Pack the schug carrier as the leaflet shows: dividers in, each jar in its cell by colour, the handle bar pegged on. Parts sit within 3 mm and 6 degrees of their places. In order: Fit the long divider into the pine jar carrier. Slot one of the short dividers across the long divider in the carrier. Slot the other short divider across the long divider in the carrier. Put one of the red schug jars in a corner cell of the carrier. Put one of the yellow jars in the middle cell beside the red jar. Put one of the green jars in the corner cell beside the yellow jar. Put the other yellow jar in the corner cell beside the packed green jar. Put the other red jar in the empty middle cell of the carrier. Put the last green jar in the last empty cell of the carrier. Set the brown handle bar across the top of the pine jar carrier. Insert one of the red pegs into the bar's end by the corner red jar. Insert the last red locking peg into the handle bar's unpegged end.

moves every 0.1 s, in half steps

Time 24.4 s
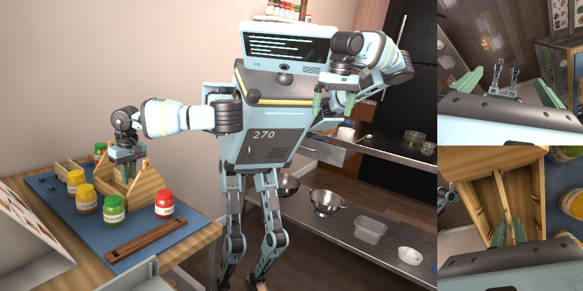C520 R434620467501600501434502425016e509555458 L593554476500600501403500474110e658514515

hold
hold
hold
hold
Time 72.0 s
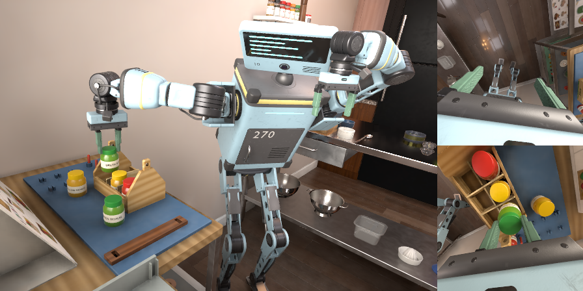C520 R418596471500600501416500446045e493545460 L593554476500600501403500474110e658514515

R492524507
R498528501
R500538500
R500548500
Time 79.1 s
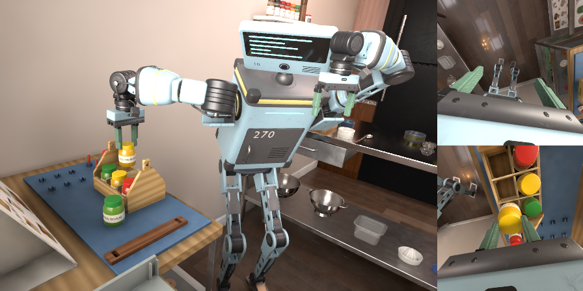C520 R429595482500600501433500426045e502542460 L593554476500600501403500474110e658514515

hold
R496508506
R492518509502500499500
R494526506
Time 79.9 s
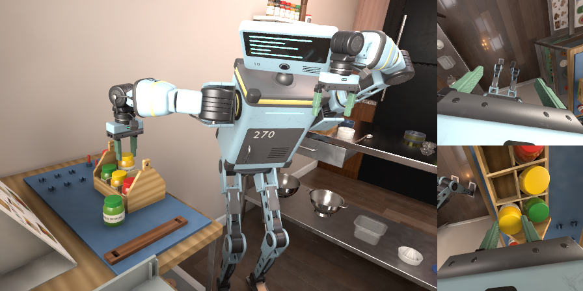C520 R428607483500600502433501426045e500547459 L593554476500600501403500474110e658514515

R500542500
R501528502
R501516502
hold
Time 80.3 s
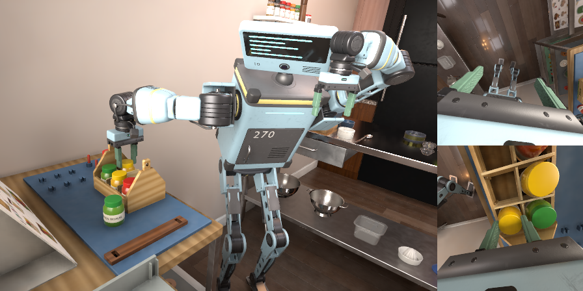C520 R428612484500600502433501426045e500551458 L593554476500600501403500474110e658514515

hold
hold
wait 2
R500502500500500500510
R500500500500500500507
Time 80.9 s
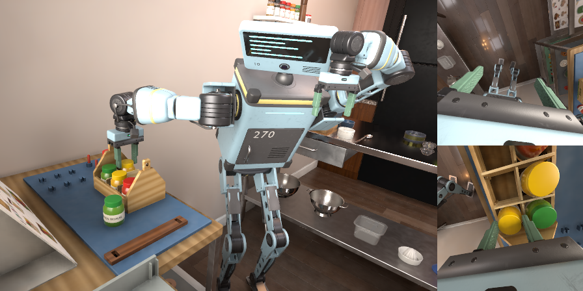C520 R428612484500600501433501426055e500551458 L593554476500600501403500474110e658514515

hold
hold
hold
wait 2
R500474500
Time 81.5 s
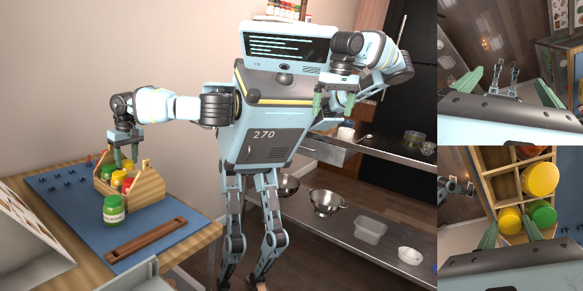C520 R428612484500600501433501426052e500551458 L593554476500600501403500474110e658514515

R500446500
R500422500e503458510
R499408503500500500512e502446514
R489406512500506500500e488452514
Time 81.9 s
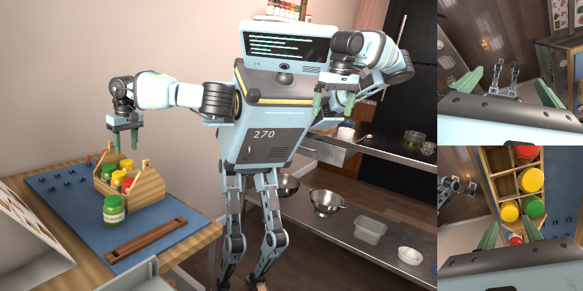C520 R427596484500600501433501426052e501542460 L593554476500600501403500474110e658514515

R476420525500514500500e469462514
R454462545500524500500
R438508562500534500500
R434542568500538500500
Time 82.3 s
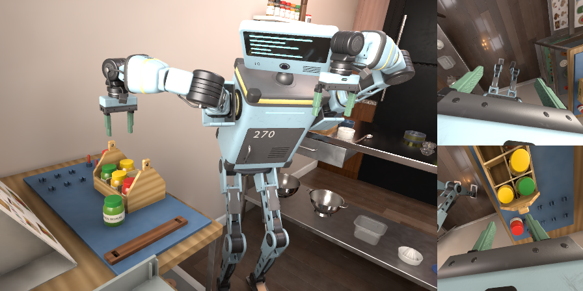C520 R420586491500600501423501436064e489538463 L593554476500600501403500474110e658514515

R441558564500536500500
R447562557500534500500
R454560551500532500500
R464548539500526500500
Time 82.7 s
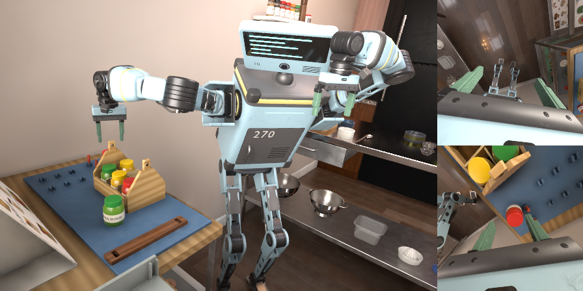C520 R407600505501600501408501461064e472543466 L593554476500600501403500474110e658514515

R476532525501518502500
R489514512
R497504505500502500500
hold
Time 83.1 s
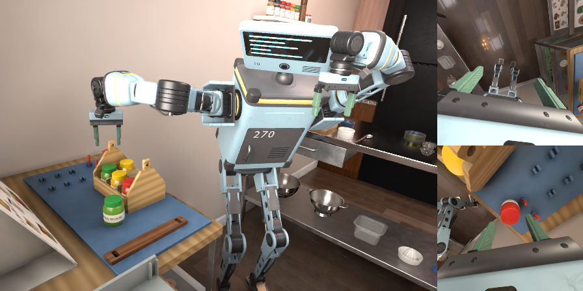C520 R403604509500600501405501469064e468545467 L593554476500600501403500474110e658514515

hold
hold
R499522498
R500542500
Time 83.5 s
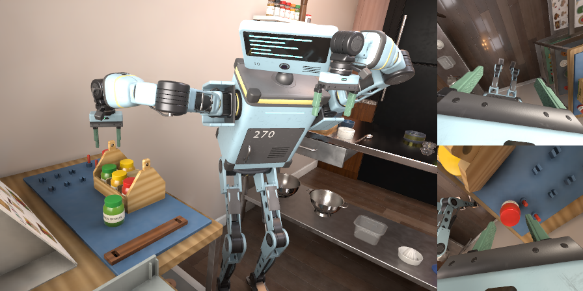C520 R403607508500600501405501469064e467546467 L593554476500600501403500474110e658514515

R500544500
R500532500
R500520500498502501500
R500510500
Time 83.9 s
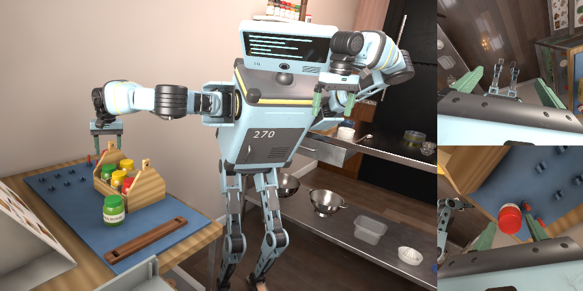C520 R403614509500600500405500470064e467549467 L593554476500600501403500474110e658514515

R500504500500500500500
hold
hold
R500500500500500500460
R500500500500500500460
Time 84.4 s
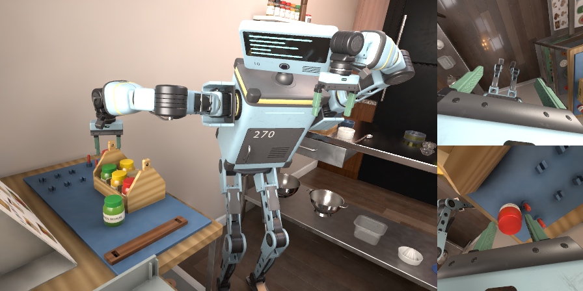C520 R403614508500600501405501469054e467549467 L593554476500600501403500474110e658514515

R500500500500500500460
R500500500500500500490
R500500500500500500490
R500500500500500500490
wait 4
R500476500
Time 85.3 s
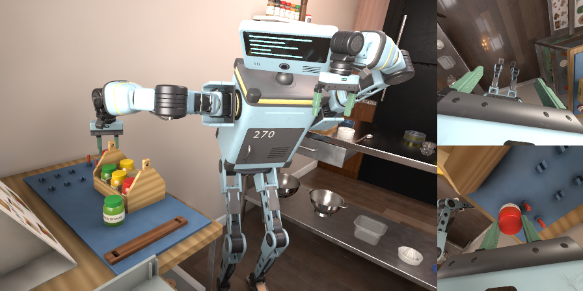C520 R403614508500600501405501469045e467549467 L593554476500600501403500474110e658514515

R504452501
R524440509
R549438515
R571442506
